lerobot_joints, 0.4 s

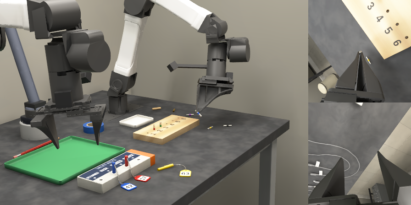R joints -2 27 62 85 91 51, 444 -286 156, 10 -3 -99, 80 60 7, 75. L joints -13 16 105 55 63 24, 383 276 67, 17 -43 -89, -55 71 -45, 4. Camera 1117 -959 495, -56 78 -27, 81 58 -3
{"right_j1.pos": -2.3, "right_j2.pos": 27.2, "right_j3.pos": 62.2, "right_j4.pos": 84.6, "right_j5.pos": 91.4, "right_j6.pos": 51.0, "right_grip.pos": 100, "left_j1.pos": -12.6, "left_j2.pos": 15.5, "left_j3.pos": 104.8, "left_j4.pos": 55.0, "left_j5.pos": 62.9, "left_j6.pos": 24.5, "left_grip.pos": 5}

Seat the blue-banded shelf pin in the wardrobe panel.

{"right_j1.pos": -2.3, "right_j2.pos": 27.2, "right_j3.pos": 62.2, "right_j4.pos": 84.6, "right_j5.pos": 91.4, "right_j6.pos": 51.0, "right_grip.pos": 100, "left_j1.pos": -15.9, "left_j2.pos": 12.1, "left_j3.pos": 111.5, "left_j4.pos": 58.6, "left_j5.pos": 60.0, "left_j6.pos": 32.6, "left_grip.pos": 0}
